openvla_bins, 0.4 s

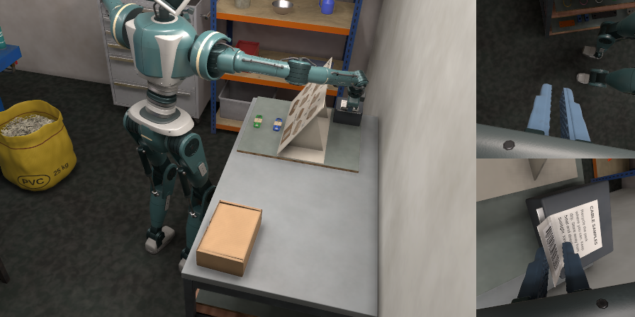R 489 -226 1977, 7 40 91, 22 -90 38, 18. L -255 -570 2207, 27 87 42, -58 50 -65, 12. Base. Camera 1174, 3 -77 -63

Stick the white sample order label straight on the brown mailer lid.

127 129 127 128 128 128 22 128 128 128 128 128 128 28 128 128 128
